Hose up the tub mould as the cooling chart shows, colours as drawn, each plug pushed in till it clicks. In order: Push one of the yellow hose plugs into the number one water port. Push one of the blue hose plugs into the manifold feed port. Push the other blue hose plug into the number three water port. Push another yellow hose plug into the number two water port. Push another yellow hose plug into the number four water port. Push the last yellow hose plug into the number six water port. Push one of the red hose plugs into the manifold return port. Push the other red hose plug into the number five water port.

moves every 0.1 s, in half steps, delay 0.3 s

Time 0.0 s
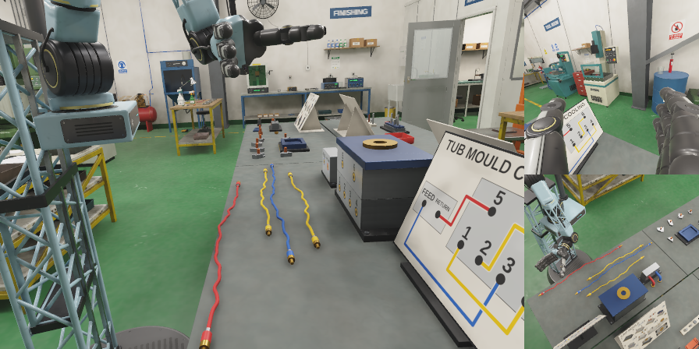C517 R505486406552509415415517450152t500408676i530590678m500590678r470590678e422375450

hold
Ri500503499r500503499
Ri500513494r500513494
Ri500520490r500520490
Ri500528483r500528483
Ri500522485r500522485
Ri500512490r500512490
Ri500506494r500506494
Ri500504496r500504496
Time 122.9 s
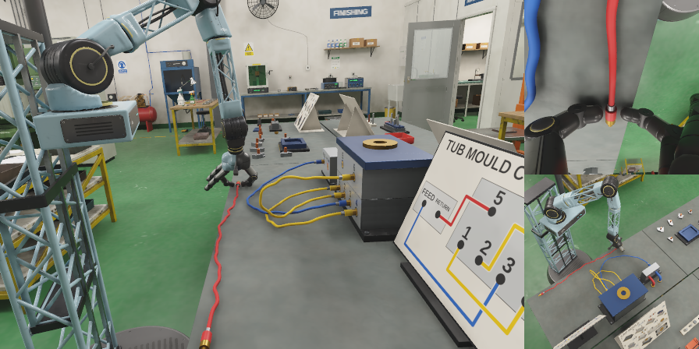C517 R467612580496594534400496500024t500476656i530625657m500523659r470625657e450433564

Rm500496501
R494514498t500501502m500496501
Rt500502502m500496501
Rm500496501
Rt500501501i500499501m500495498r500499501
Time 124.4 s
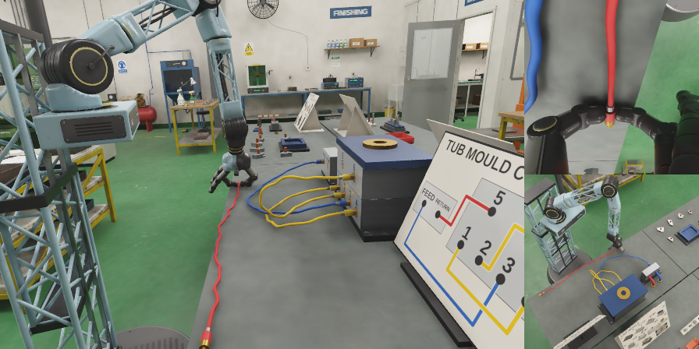C517 R467612580496594534400496500010t500480655i530608669m500513658r470609669e450433564

R494496498502500504500i500492504r500495502
R494478498r500498501
R500458498506502502500t500518491i500496502m500470479r500497501
R506444498508504502500t500515493i500494502m500474483r500494503
R518438497508514502500t500512495i500492503m500479487r500492504
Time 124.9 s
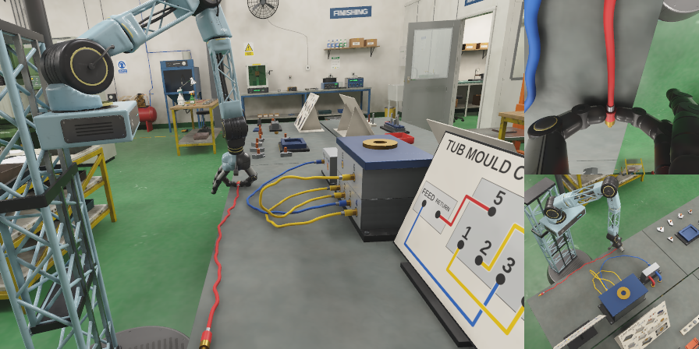C517 R467610580495594535400495500010t500481656i530597675m500514659r470600674e450431563

R532436499508524504500t500509496i500494502m500483490r500493503
R542448498508530506500i500499501r500497501
R550464498506534506500t500511494i500502499m500480487
R552480498504536506500t500514492i500503499m500477484r500501499
R550486500502536506500t500516491i500503499m500474482r500502499
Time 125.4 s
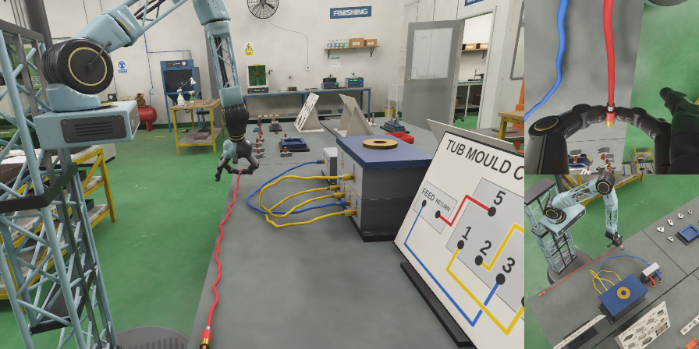C517 R473595579499591542401492515010t500480656i530590678m500514659r470592678e450418552

R550492498502536504500t500518490m500471479
R552496498502536504500t500519488m500468476
R552498498502536504500
R552496498502536506500t500521488m500466475
R550496498502536506500
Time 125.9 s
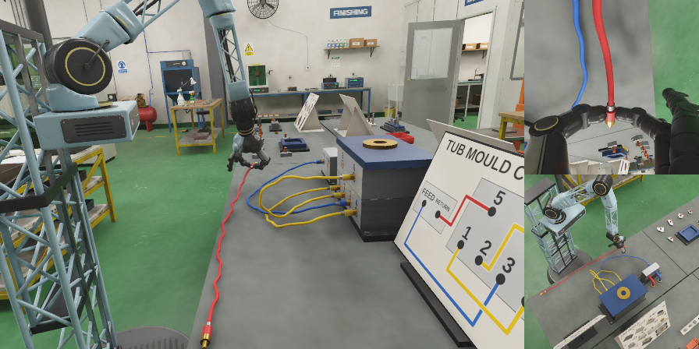C517 R486592579509590543412487546010t500481656i530594677m500514659r470594677e454416546

R552496498502538504500
R550496498504538504500
R552496498504536502500
R552496498504536502500
R550496500504536504500
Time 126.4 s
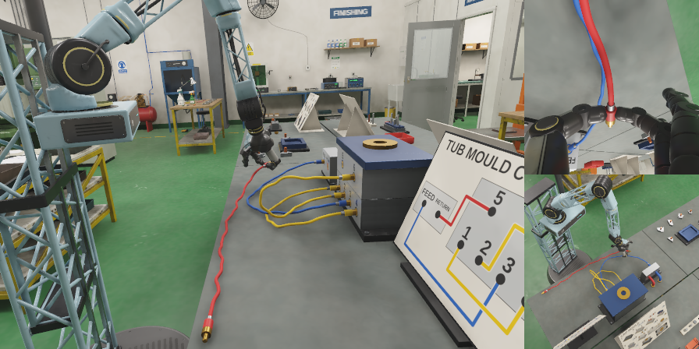C517 R500591579519590540433482572009t500481656i530594677m500514660r470594677e458417542

R552496500504536504500
R554496497504536502500
R558500497504538502500
R562502499504536504500
R574508499504534508500
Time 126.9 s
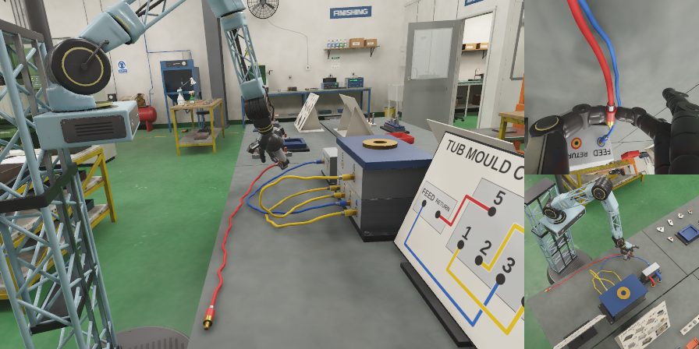C517 R514590578528589536461477589009t500481656i530594677m500514660r470594677e460418541

R582514496502532510500
R576518496502522510500t500519489m500469478e558532449
R562520499500510510500t500521487m500466474e563536435
R548518498500504510500
R538514496500500508500
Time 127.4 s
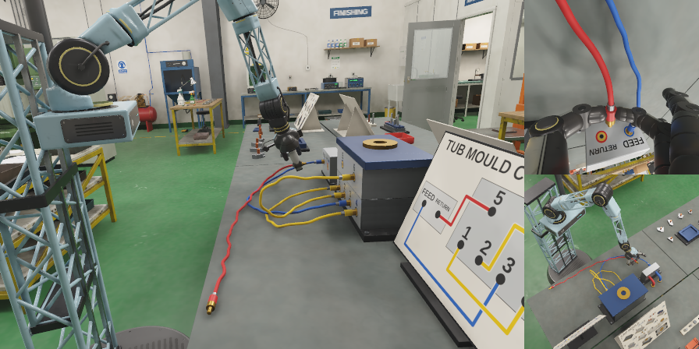C517 R533593578532590529489473596009t500481656i530594677m500514660r470594677e471425533

R522508499
R508504502
R500500504502500500500
hold
hold
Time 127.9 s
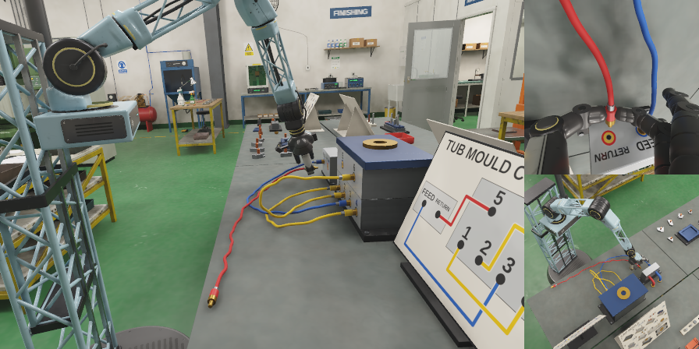C517 R541597578527592529492473596009t500481656i530594677m500514660r470594677e482431519

Rt500519489m500469478
Rt500521487m500466475
hold
hold
R508498500
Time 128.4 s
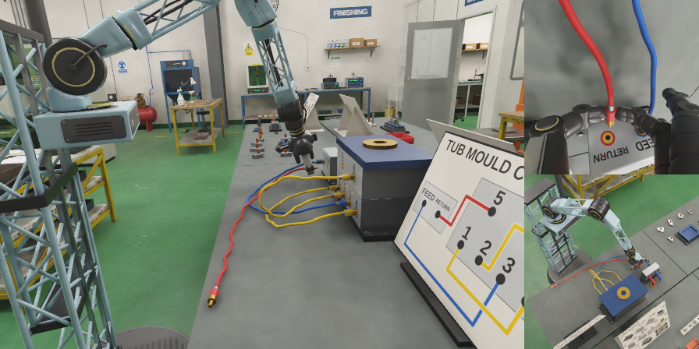C517 R541597578527592529492472596009t500481656i530594677m500514660r470594677e482431519

R518494499500502500500
R526492499
R528492499500502500500
R526496499
R526498499
R520502499
R514504499
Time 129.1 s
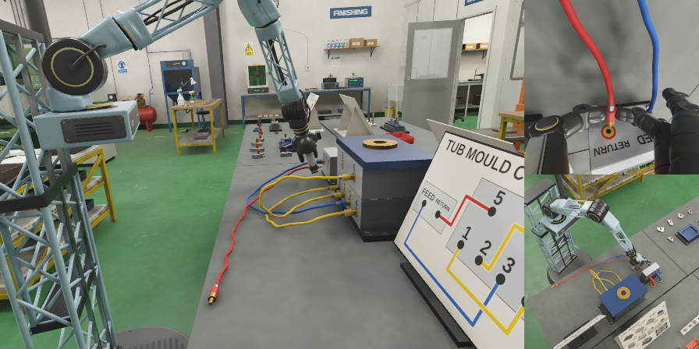C517 R547595578528592529493472596009t500481656i530594677m500514660r470594677e485433514

R508504502
R508502502
R510500500
R510500500
R510500500
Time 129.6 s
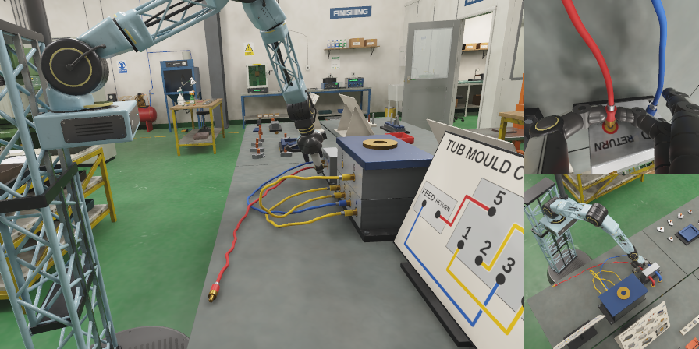C517 R551596578527592529493472596009t500481656i530594677m500514660r470594677e488436511

R512498499500500500500
R514498499500500500500
R514498501500500500500
R514498501
hold
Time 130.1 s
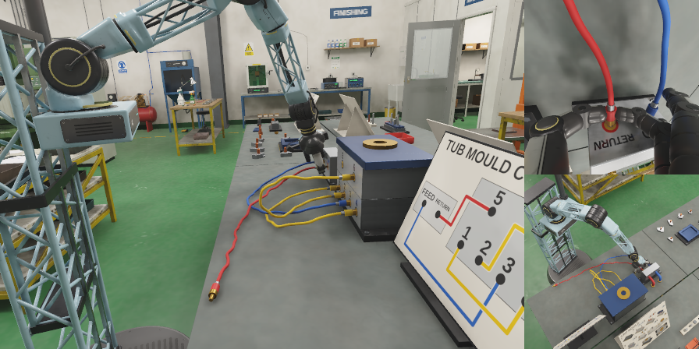C517 R552596578527592529491472596009t500481656i530594677m500514660r470594677e489438509

R512498501
hold
hold
R506498502t500520488i500502499m500467476r500502499
R500498502t500513493i500512494m500479486r500508496
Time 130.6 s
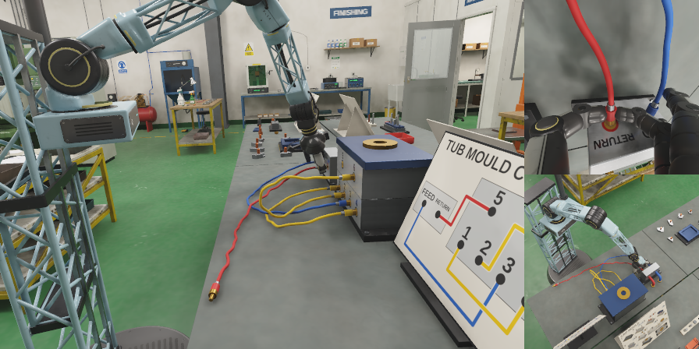C517 R553596578527592530489472596009t500481656i530594677m500514660r470594677e489438508

R498500502500504500500t500502499i500519489m500496496r500520488
R496502502500506498500t500497501i500526483m500506500r500527483
R490506502500506494500t500496501i500519486m500506500r500524484
R488504505500506492500t500497501i500513490m500506500r500515489
R486502505500506490500t500497501m500503500r500506495
R488500503501506488500r500501499
